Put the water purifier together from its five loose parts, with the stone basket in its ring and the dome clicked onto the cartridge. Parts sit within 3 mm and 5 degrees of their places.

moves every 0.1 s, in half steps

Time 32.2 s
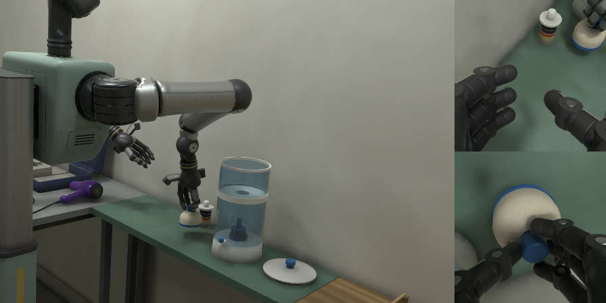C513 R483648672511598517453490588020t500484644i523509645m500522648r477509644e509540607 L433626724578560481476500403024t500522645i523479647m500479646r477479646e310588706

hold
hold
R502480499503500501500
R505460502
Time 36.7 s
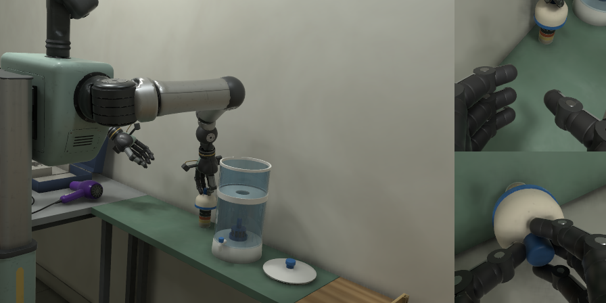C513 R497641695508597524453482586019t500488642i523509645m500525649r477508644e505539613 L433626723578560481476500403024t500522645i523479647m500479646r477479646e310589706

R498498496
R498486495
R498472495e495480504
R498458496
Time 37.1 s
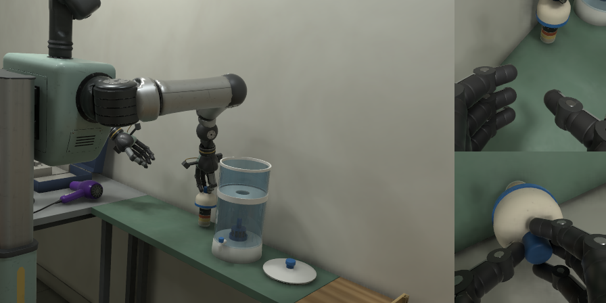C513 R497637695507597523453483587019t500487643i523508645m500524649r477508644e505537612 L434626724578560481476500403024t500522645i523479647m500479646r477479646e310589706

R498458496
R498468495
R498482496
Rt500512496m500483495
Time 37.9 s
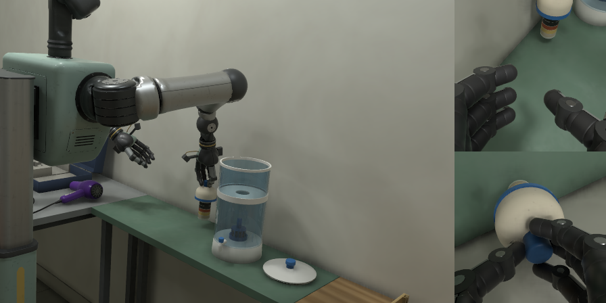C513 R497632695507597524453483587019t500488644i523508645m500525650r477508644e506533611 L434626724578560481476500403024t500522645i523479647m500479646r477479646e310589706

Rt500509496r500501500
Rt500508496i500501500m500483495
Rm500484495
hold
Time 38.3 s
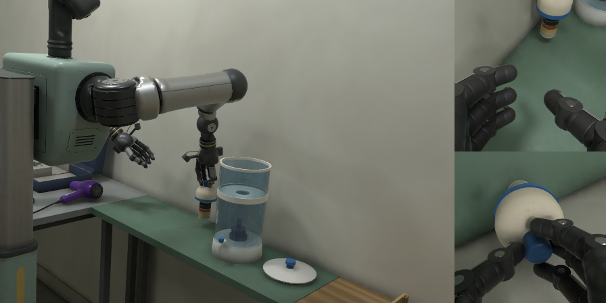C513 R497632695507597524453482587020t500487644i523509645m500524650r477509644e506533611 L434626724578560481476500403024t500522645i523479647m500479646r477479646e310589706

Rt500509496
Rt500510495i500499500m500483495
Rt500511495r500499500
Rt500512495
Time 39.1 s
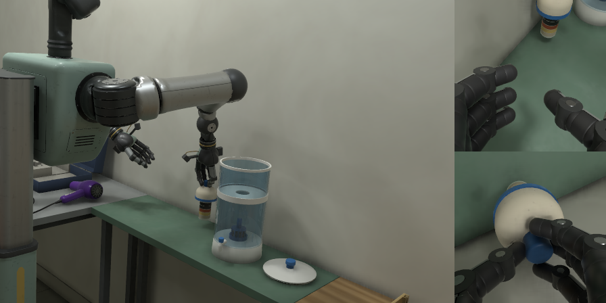C513 R497632695507597524453482587019t500488644i523508645m500525650r477508644e506533611 L434626724578560481476500403024t500522645i523479647m500479646r477479646e310589706

R500492496
R500476489504498498500t500509496i500501500m500483495r500501500
R503452481505494498500
R506426469509492496500t500508496m500484495
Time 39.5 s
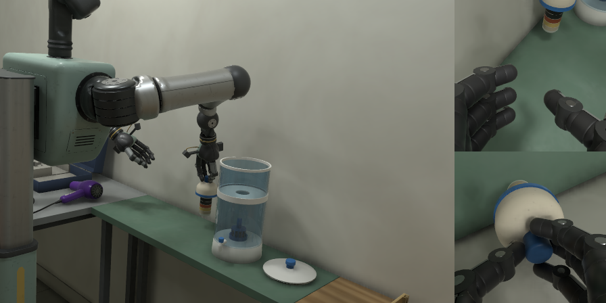C513 R497625693508596527450481585020t500488644i523509645m500525650r477509644e507531608 L434626724578560481476500403024t500522645i523479647m500479646r477479646e310589706

R507408460510490493500e522448440
R507398456512488493500e519444433
R508396457513486494500t500511495i500499500m500483495r500499500e516448427
R509396457513486494500t500512495e515456424
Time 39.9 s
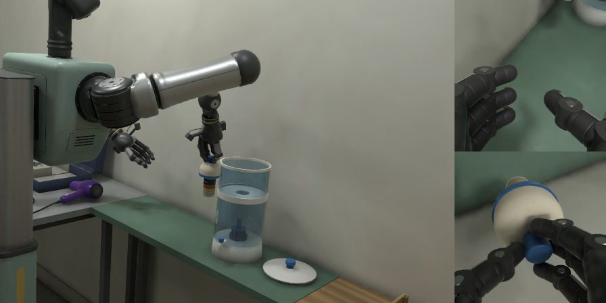C513 R498604684510592537442475577020t500487644i523509645m500524650r477509644e512519592 L433626724578560481476500403024t500522645i523479647m500479646r477479646e310589706

R509394457513486494500e510460423
R509394455513486494500r500499500e507464421
R510394454513486494500e502468420
R509396457513486494500e499474424
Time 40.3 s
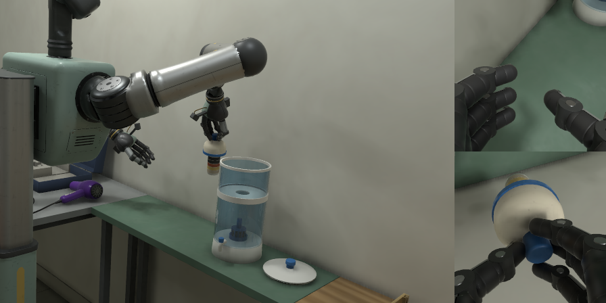C513 R501581675510588547433471568019t500488644i523508645m500525650r477508644e514511574 L434626724578560481476500403024t500522645i523479647m500479646r477479646e310589706

R511394456512486493500t500510496r500501500e498480425
R513396451512486493500t500509496m500483495e495484424
R517402444511484491500i500501500e495492419
R529424431508482488500m500484495e496506417
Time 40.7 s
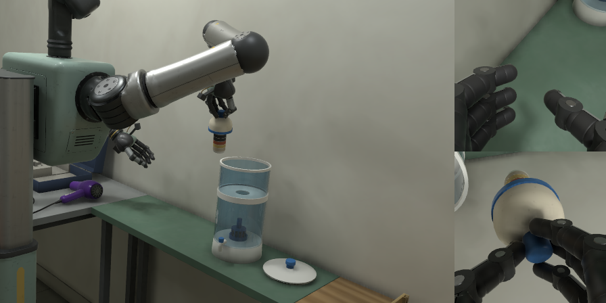C513 R504560665510583556423471557019t500488644i523508645m500525650r477508644e513507556 L434626724578560481476500403024t500522645i523479647m500479646r477479646e310588706

R539448415502478484500e495516413
R548472405496478482500e495528413
R551492401494478481500e495538419
R552508405490480482500t500510495i500499500m500483495e494538431
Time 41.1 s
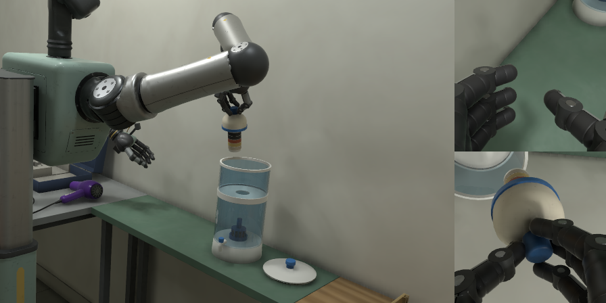C513 R514556644511582556411483543019t500488644i523509645m500525650r477509644e512514536 L434626724578560481476500403024t500522645i523479647m500479646r477479646e310589706

R548520416486486489500e491526449
R537538449482498499500e495504485
R525552487480510509500e501478523
R517558510480518513500t500511495r500499500e504466544
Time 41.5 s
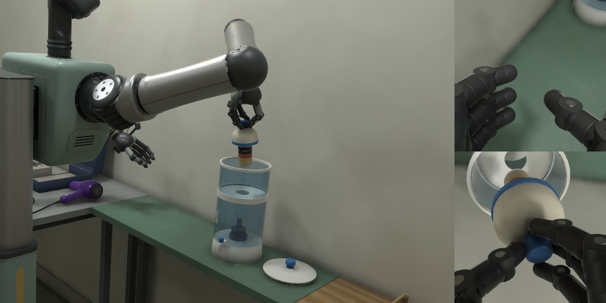C513 R522566636510589545412487545019t500488643i523508645m500525650r477509644e511515532 L434626723578560481476500403024t500522645i523479647m500479646r477479646e310589706

R512556519480522515500e507470556
R511554519483520516500e509480561
R511552515485518515500
R509546511486516513500
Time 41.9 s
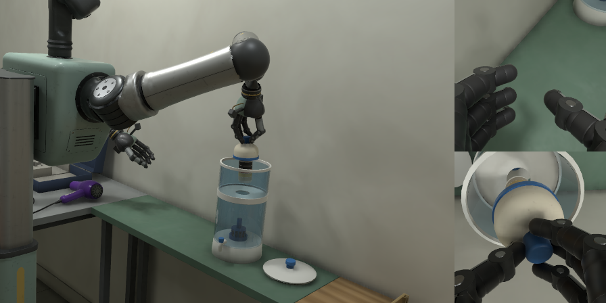C513 R525578640504595531421484559019t500488643i523508645m500525650r477508644e513511543 L434626724578560481476500403024t500522645i523479647m500479646r477479646e310589706

R508538508489514509500
R505526507492510508500
R503516503495506504500
R500506500
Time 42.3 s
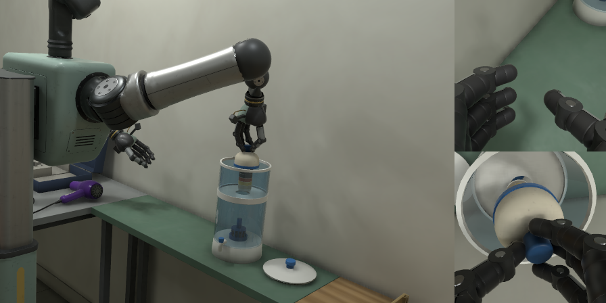C513 R527584641501597525426484565019t500488643i523508645m500525650r477508644e514511550 L434626724578560481476500403024t500522645i523479647m500479646r477479646e310589706

hold
R497496497500500500500
R499496498
hold
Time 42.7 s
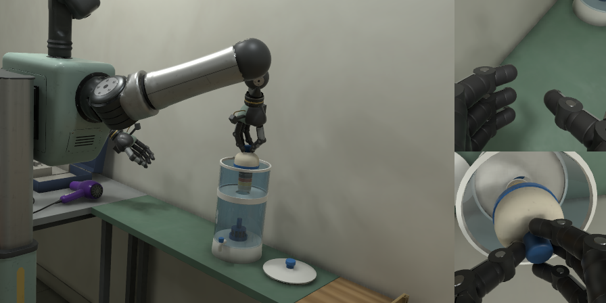C513 R527584641501597525426484565019t500488643i523508645m500525650r477508644e514511551 L434626724578560481476500403024t500522645i523479647m500479646r477479646e310589706

hold
hold
hold
hold
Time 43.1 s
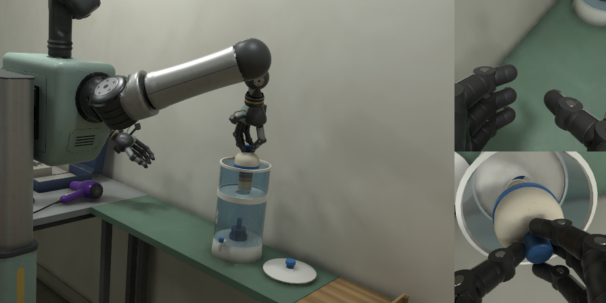C513 R527584641501597525426484565019t500488643i523508645m500525650r477508644e514511551 L434626724578560481476500403024t500522645i523479647m500479646r477479646e310589706

hold
hold
hold
hold
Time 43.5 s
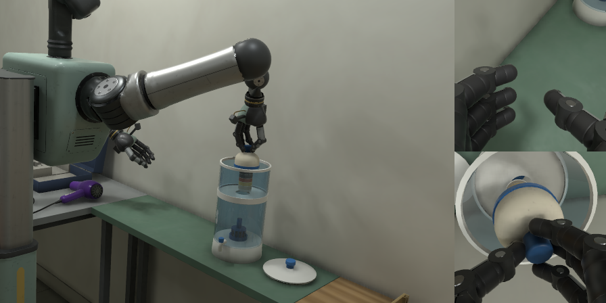C513 R527584641501597525426484565019t500488643i523508645m500525650r477508644e514511551 L434626724578560481476500403024t500522645i523479647m500479646r477479646e310589706

R495500498502500504500
R493502499501500508500
R496506500
R497508499501500502500
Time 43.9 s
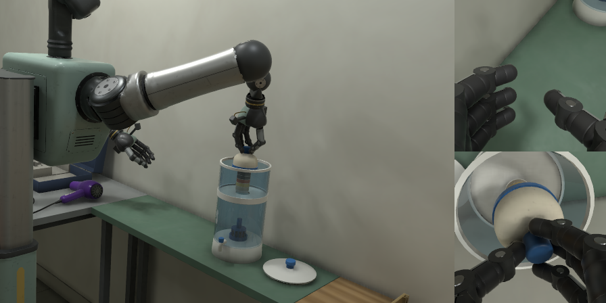C513 R526586641498597526427481565019t500488643i523508645m500525650r477508644e515512551 L434626724578560481476500403024t500522645i523479647m500479646r477479646e310589706

R499508498
R498508496
R498518496
R497532497
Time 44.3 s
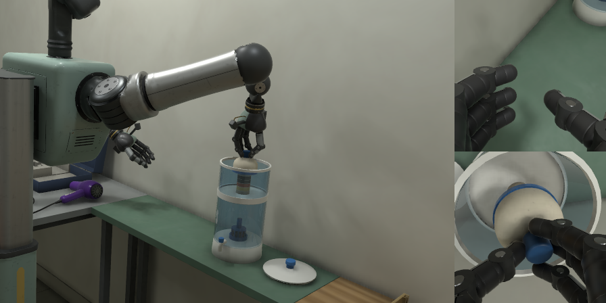C513 R526590641498597526427481565019t500488643i523508645m500525650r477508644e515514550 L434626724578560481476500403024t500522645i523479647m500479646r477479646e310589706

R499546498e507514506
R500554500e508516508
R499554498e508520508
R497546499e507520506
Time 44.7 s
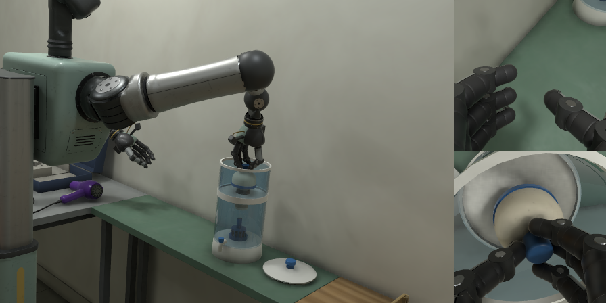C513 R526602641498597526427481565019t500488643i523508645m500525650r477508644e517518551 L434626724578560481476500403024t500522645i523479647m500479646r477479646e310589706

R497532497e505514507
R497518497
R499506498
hold
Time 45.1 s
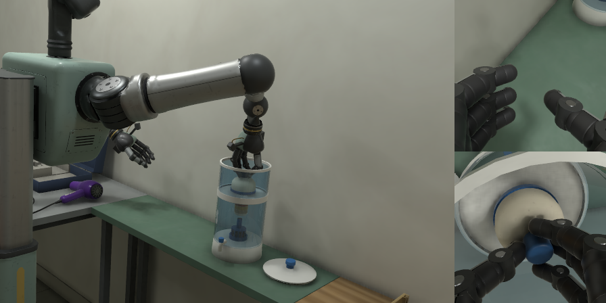C513 R526605641498596526427481565019t500488643i523508645m500525650r477508644e517520551 L434626723578560481476500403024t500522645i523479647m500479646r477479646e310589706

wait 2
R499502498t500508497m500487497
R497500499t500503499m500496499
Rt500499500m500501500
Ri500501500r500501500
Rt500499500i500502500r500502500
Rt500499500m500501500
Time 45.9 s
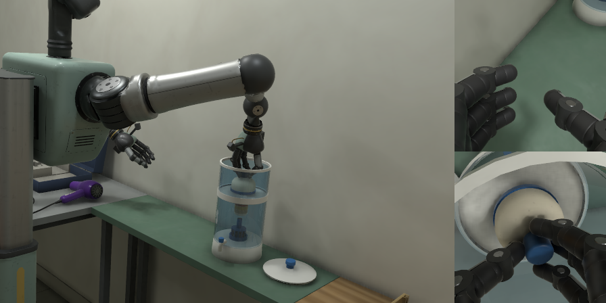C513 R526606642498597526427481565023t500486643i523509645m500527650r477509644e518520552 L434626724578560481476500403024t500522645i523479647m500479646r477479646e310589706

Rt500497500i500504500m500503499r500504500
Rt500491500i500509501r500509501
Rt500485501i500513502m500503498r500514502
Rt500485501i500515502m500504498r500515502
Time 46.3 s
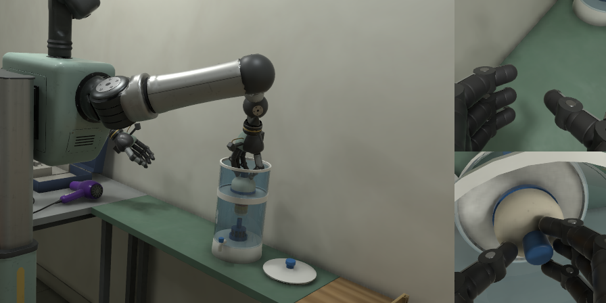C513 R526606642498597526427481565036t500477644i523519646m500530648r477519646e518520552 L434626724578560481476500403024t500522645i523479647m500479646r477479646e310589706

Rt500490501i500511501m500501498r500512501
Rm500499499
Ri500504500
Ri500502500
hold
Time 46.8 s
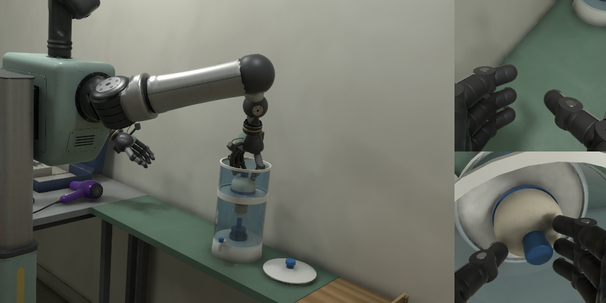C513 R526606642498597526427481565042t500470645i523529647m500530647r477529646e518520552 L434626724578560481476500403024t500522645i523479647m500479646r477479646e310589706

hold
R498482496
R497464497
R497446499
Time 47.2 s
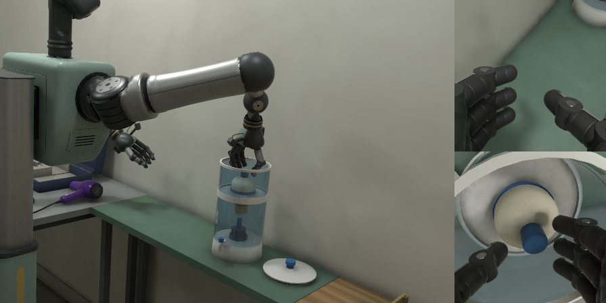C513 R526601642498597526427481565042t500470645i523529647m500530647r477529646e517519551 L434626724578560481476500403024t500522645i523479647m500479646r477479646e310589706

R498438496
R499436498
R497444499e491472504
R497458499
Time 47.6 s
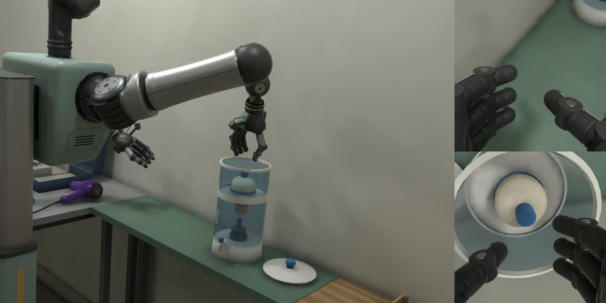C513 R526588642498596526427480565042t500470645i523529647m500530647r477529646e515514550 L434626724578560481476500403024t500522645i523479647m500479646r477479646e310588706

R497472497
R499486498
hold
hold
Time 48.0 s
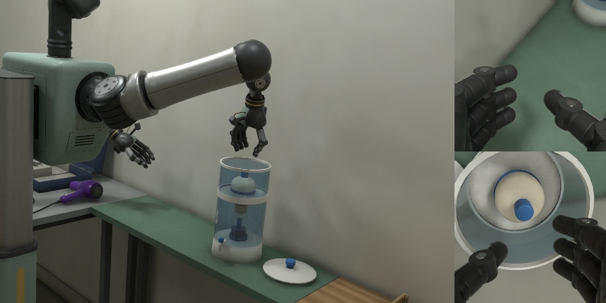C513 R526586642498597526427481565042t500470645i523529647m500530647r477529646e515512551 L434626724578560481476500403024t500522645i523479647m500479646r477479646e310588706

hold
Ri500501500r500501500
Rt500493502i500510502m500506501r500510502
Rt500479504i500531502m500520503r500531502
Rt500464503i500550496m500535502r500550496
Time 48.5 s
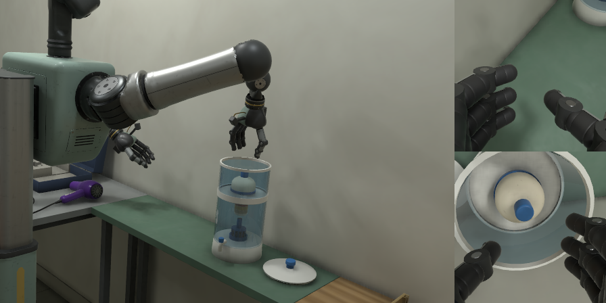C513 R526586642498597526427481565067t500458648i523549650m500542650r477549650e515512551 L434626724578560481476500403024t500522645i523479647m500479646r477479646e310588706

Rt500465499i500557484m500536498r500557484
Rt500473496i500536486m500525496r500536486
Rt500484496i500518489r500519489
Rt500491497i500511491r500511492
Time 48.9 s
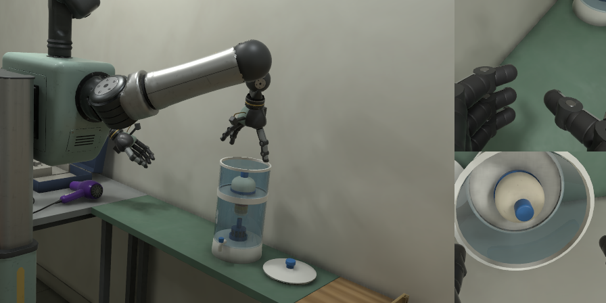C513 R526586642498597526427481565126t500426646i523595635m500573647r477595635e515512551 L434626724578560481476500403024t500522645i523479647m500479646r477479646e310588706

Rt500496499r500508493
R501498497t500500499i500506495m500498500r500505495
R518496492504498500500t500505500m500495500r500503498
R539494485508492499500t500508500m500492500
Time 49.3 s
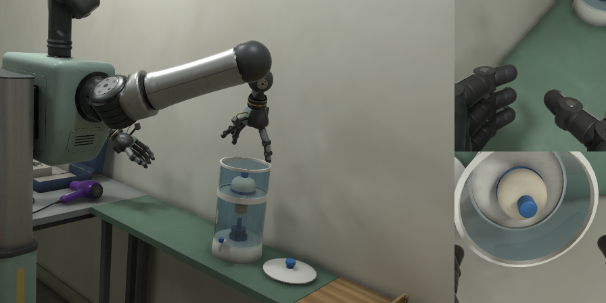C513 R529586641497596528426479564124t500428646i523602629m500570647r477603629e515513550 L434626724578560481476500403024t500522645i523479647m500479646r477479646e310588706

R562494477513488499500t500510500m500490500
R581494471516486497500t500510499m500490499
R592494466521484497500t500508499m500490499
R597494466523482497500t500507499m500490500e500518474
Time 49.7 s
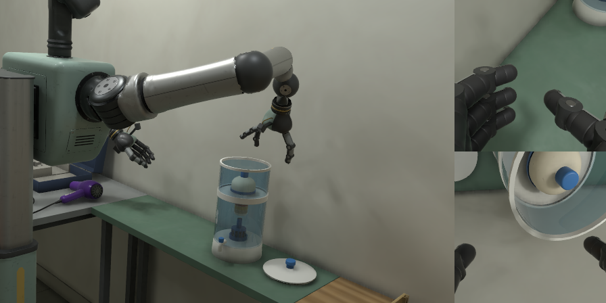C513 R547584635495591540419473552100t500439645i523602629m500556646r477603629e515518542 L434626724578560481476500403024t500522645i523479647m500479646r477479646e310588706

R596502465522480495500t500506499m500490500e503524481
R592512462523480492500t500507500m500489500e507536486
R585532459522480490500t500508500m500488500
R573548457521482489500t500508500m500488500
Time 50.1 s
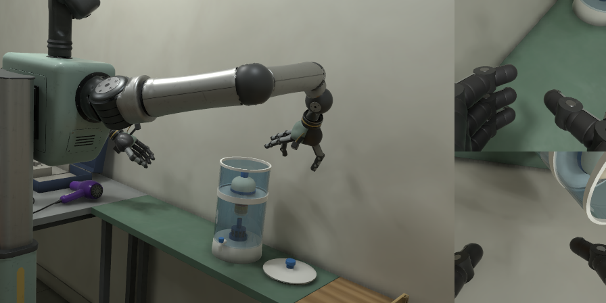C513 R567589627493584554411471534079t500447645i523602629m500543646r477603629e516525538 L434626724578560481476500403024t500522645i523479647m500479646r477479646e310589706

R552566455520484485500t500509500m500495500
R534582452517488484500t500509500m500495500
R511592456515490485500t500509500
R497594462512492484500t500509500
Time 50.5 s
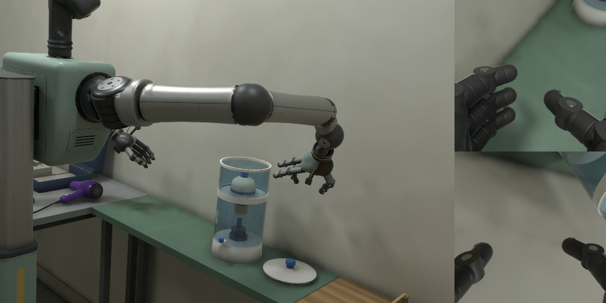C513 R573608618496578563405477522063t500456645i523602629m500537646r477603629e515535529 L434626723578560481476500403024t500522645i523479647m500479646r477479646e310589706

R486594467510496483500t500499500m500496500
R477596468509498485500t500504500i500499501m500489499r500497502
R474596470509498485500t500502500i500501500m500500501r500499500
R474598470506496484500m500499500r500501499
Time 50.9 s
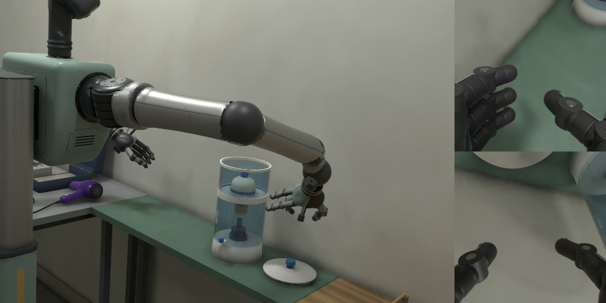C513 R569629611504574568403487519055t500459645i523603629m500532647r477601630e511545519 L434626723578560481476500403024t500522645i523479647m500479646r477479646e310589706

R474596470507496486500t500503500m500505500
R474594470509498485500
R477586473507498486500
R480570478506498489500e499524503
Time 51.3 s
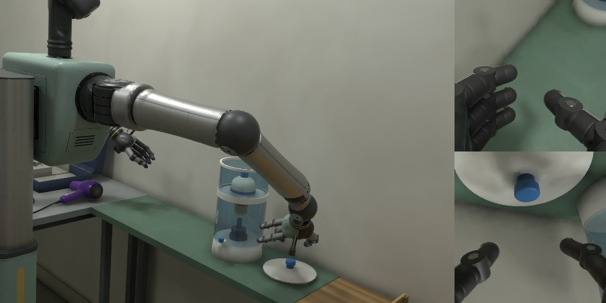C513 R565648605509570571401497516057t500461645i523603629m500536646r477603629e509549516 L434626723578560481476500403024t500522645i523479647m500479646r477479646e310589706

R485550485506498493500
R488534488502500495500
R494512496
R495502498502500499500
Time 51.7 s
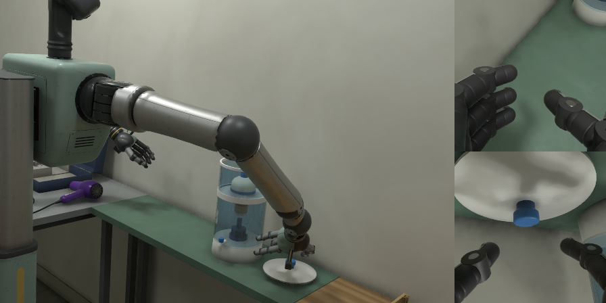C513 R563654603512568572401500516057t500462645i523603629m500536646r477603629e509552517 L434626723578560481476500403024t500522645i523479647m500479646r477479646e310589707

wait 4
R498498501
hold
hold
hold
R502512510499500498500t500504500m500497500
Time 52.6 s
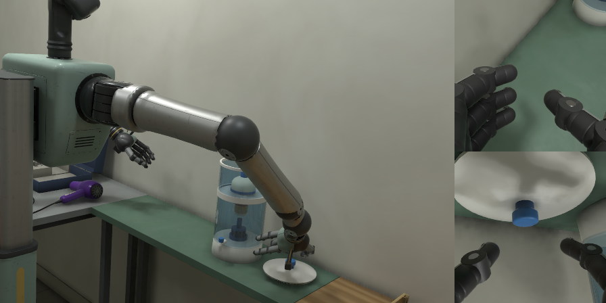C513 R563654603511568573401499516057t500462645i523603629m500536646r477603629e509552517 L434626723578560481476500403024t500522645i523479647m500479646r477479646e310589707

R506528519t500507500m500493500
R507536525t500510500m500490500
R504536524t500511500m500489500
R501530522t500512500m500489500
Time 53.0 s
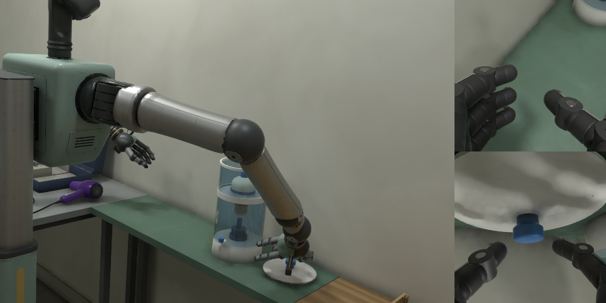C513 R565662608511568572401500516039t500470645i523603629m500527646r477603629e513556525 L434626724578560481476500403024t500522645i523479647m500479646r477479646e310589707

R497520514t500512500m500489500
R498508505t500504499i500499501m500495499r500499501
Rt500507497i500497503m500489496r500495504
Rt500511495i500494505m500482493r500494505
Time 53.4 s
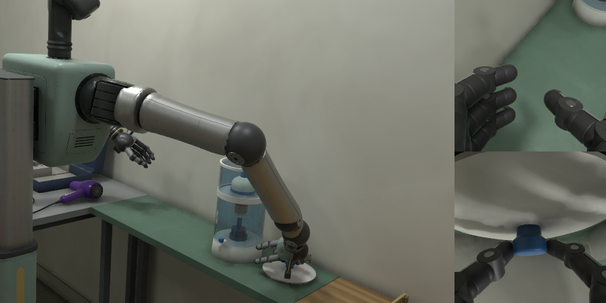C513 R565664610512568572401500516026t500477645i523602630m500520646r477601630e514558528 L434626723578560481476500403024t500522645i523479647m500479646r477479646e310589707

Rt500512495i500492506m500482493r500494505
Rt500513496i500494505m500481493r500494505
Ri500494505r500494505
Ri500493505r500493505
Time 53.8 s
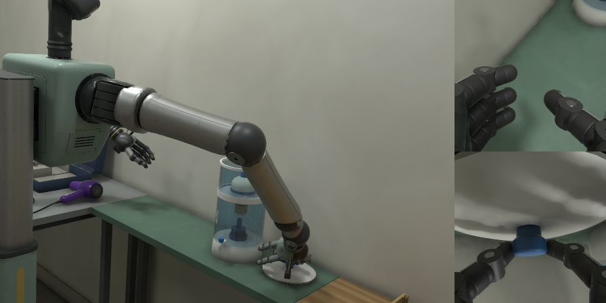C513 R565664610512568572401500516025t500478644i523595636m500520646r477594636e514558528 L434626724578560481476500403024t500522645i523479647m500479646r477479646e310589707

Ri500495504r500493504
R500490500i500497502r500494504
R500480500i500497502r500493504
R498462501
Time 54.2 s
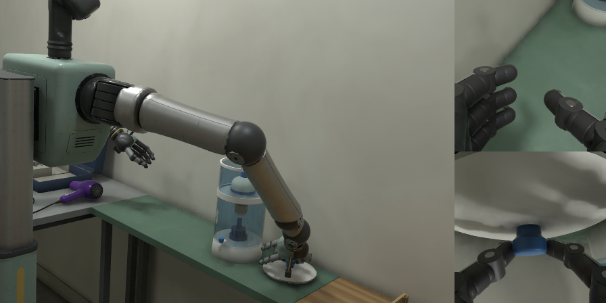C513 R565663610512568572401500516025t500478645i523589640m500520646r477586641e514557527 L434626723578560481476500403024t500522645i523479647m500479646r477479646e310589707

R497452499
R499452498r500497501
R497462499
R497478499r500497501
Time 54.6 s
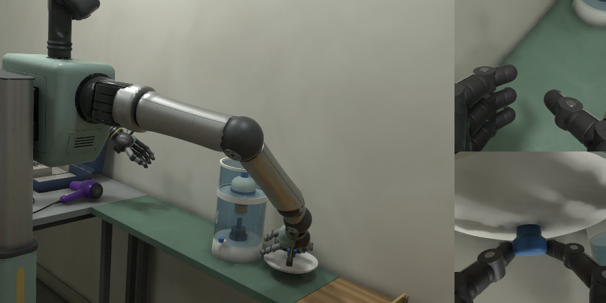C513 R565654610512568572401500516025t500478645i523587641m500520646r477581644e512553521 L434626723578560481476500403024t500522645i523479647m500479646r477479646e310589707

Rr500497501
hold
hold
R497474499
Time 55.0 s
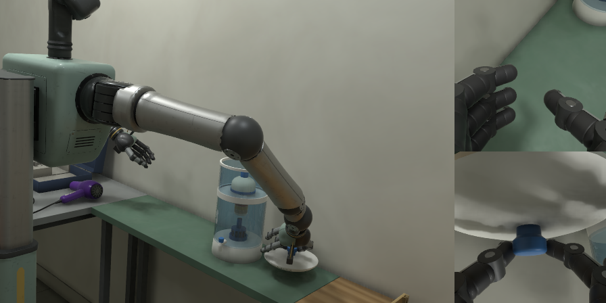C513 R565653610512568572401500516025t500478645i523587641m500520646r477578645e511553521 L434626723578560481476500403024t500522645i523479647m500479646r477479646e310589707

R499448498
R499422498
R497406499498500501500
R497392499
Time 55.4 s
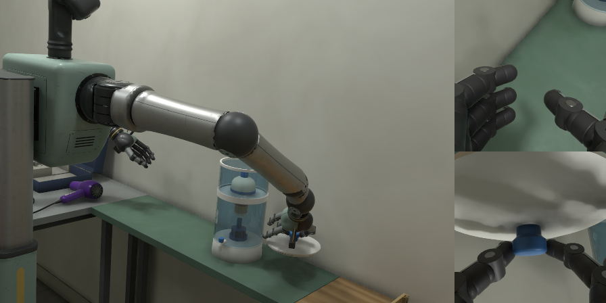C513 R565639610512568572401500516025t500478645i523587641m500520646r477578645e507550514 L434626723578560481476500403024t500522645i523479647m500479646r477479646e310589707

R497386499
R497388499
R498388501
R498386501
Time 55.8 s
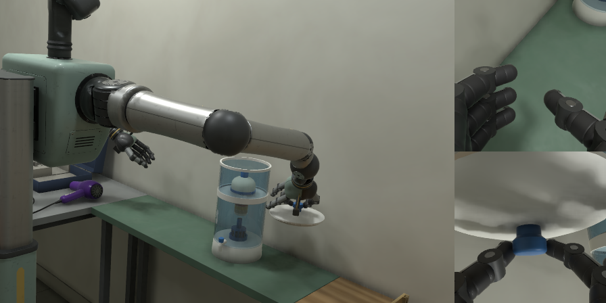C513 R565615610512568572401500516025t500478645i523587641m500520646r477578645e503548507 L434626723578560481476500403024t500522645i523479647m500479646r477479646e310589707

R498386501
R497384499
R493388503
R475396513
